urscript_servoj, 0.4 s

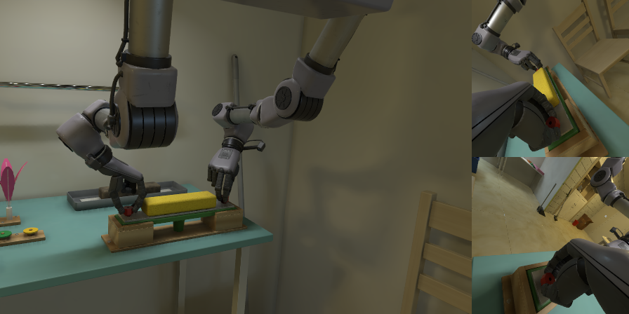R joints 22 -5 60 28 -105 -127, 417 -145 92, 0 8 -100, -66 75 6, 16, tips 14 31 124, 22 63 125, 5 63 125, -11 40 62, -27 38 56. L joints 6 -2 84 39 -85 -90, 415 138 92, 6 -6 -100, -4 100 -7, 17, tips 16 -30 124, 22 -61 124, 5 -62 125, -11 -40 62, -27 -38 56. Torso joints 631. Base. Camera -503 423 431, 82 -53 -20, -53 -85 7
servoj([0.3889, -0.0898, 1.0427, 0.4973, -1.8395, -2.2230]) # right
rq_move(212) # right
set_thumb([0.014, 0.031, 0.124]) # right
set_index([0.022, 0.063, 0.125]) # right
set_middle([0.005, 0.063, 0.125]) # right
set_ring([-0.011, 0.040, 0.062]) # right
set_little([-0.027, 0.038, 0.056]) # right
servoj([0.1031, -0.0386, 1.4576, 0.6730, -1.4864, -1.5770]) # left
rq_move(210) # left
set_thumb([0.016, -0.030, 0.124]) # left
set_index([0.022, -0.061, 0.124]) # left
set_middle([0.005, -0.062, 0.125]) # left
set_ring([-0.011, -0.040, 0.062]) # left
set_little([-0.027, -0.038, 0.056]) # left
set_torso([0.631])
set_base([0.000, 0.000, 0.0000])

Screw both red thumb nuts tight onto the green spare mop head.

servoj([0.0603, -0.0280, 1.5050, 0.6736, -1.4033, -1.4684]) # right
rq_move(250) # right
set_thumb([0.020, 0.064, 0.109]) # right
set_index([0.020, 0.045, 0.118]) # right
set_middle([0.005, 0.045, 0.117]) # right
set_ring([-0.011, 0.040, 0.058]) # right
set_little([-0.027, 0.038, 0.054]) # right
servoj([0.4358, -0.1180, 0.9544, 0.4392, -1.8621, -2.3292]) # left
rq_move(251) # left
set_thumb([0.020, -0.067, 0.106]) # left
set_index([0.021, -0.044, 0.117]) # left
set_middle([0.005, -0.044, 0.115]) # left
set_ring([-0.011, -0.041, 0.058]) # left
set_little([-0.027, -0.038, 0.053]) # left
